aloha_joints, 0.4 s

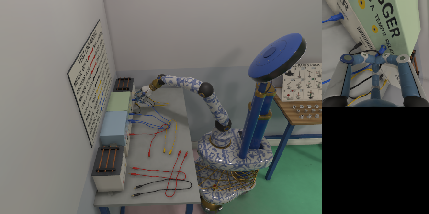R joints -16 23 -53 88 62 46 -3, 665 -171 135, 76 3 -65, 36 -85 39, 0, tips 0 -8 133, 5 4 131, -8 5 133. Torso joints 289. Base. Camera 474 1164 1134, 1 -78 -63, -100 1 -3
[-0.279, 0.399, -0.919, 1.537, 1.082, 0.795, -0.057, 0.00, 0.000, -0.008, 0.133, 0.005, 0.004, 0.131, -0.008, 0.005, 0.133, 0.289, 0.000, 0.000, 0.000]

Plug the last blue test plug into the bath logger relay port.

[-0.291, 0.355, -0.919, 1.589, 1.073, 0.784, -0.082, 0.00, 0.000, 0.005, 0.124, -0.006, -0.003, 0.121, 0.008, -0.005, 0.120, 0.289, 0.000, 0.000, 0.001]
